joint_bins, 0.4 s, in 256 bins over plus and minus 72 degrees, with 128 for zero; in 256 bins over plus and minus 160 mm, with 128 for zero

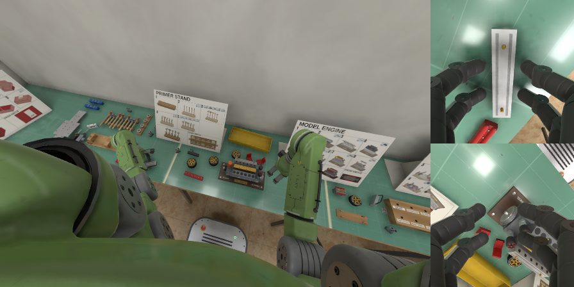R joints -2 -43 83 70 123 144 -10, 402 -188 191, -1 0 -100, -71 71 0, 33, tips 19 -25 146, 18 24 147, -18 25 146, -18 -25 147. L joints 48 -16 68 28 29 -96 8, 347 496 18, -1 -1 -100, -89 -46 1, 37, tips 19 27 146, 18 -27 146, -18 -26 147, -18 27 147. Torso joints 812. Base. Camera 98 19 844, 50 13 -85, 26 -97 0

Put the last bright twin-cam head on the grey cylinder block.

128 128 128 128 128 128 128 67 128 128 128 128 128 128 128 128 128 128 128 128 128 129 127 127 127 129 128 76 128 127 128 128 129 128 128 128 128 128 127 129 128 128 128 128
